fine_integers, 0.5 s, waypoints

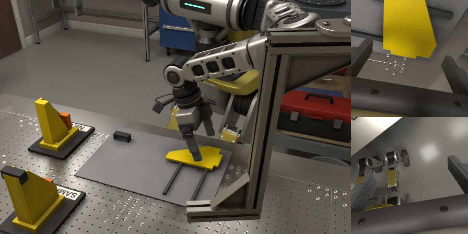R 345 -313 1119, 0 0 -100, 0 -100 0, 110. L 336 218 858, -12 32 -94, -94 -34 0, 106. Base. Camera 959 661 1422, -64 -55 -53, -66 75 0
34477,-31289,111933,31416,-4,4,11000,33610,21828,85801,-23863,16737,4171,10594,0,0,0

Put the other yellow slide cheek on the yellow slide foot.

34500,-31274,111930,31416,-4,3,11000,33341,22706,82953,-23922,16741,4014,10594,-6,-7,-1
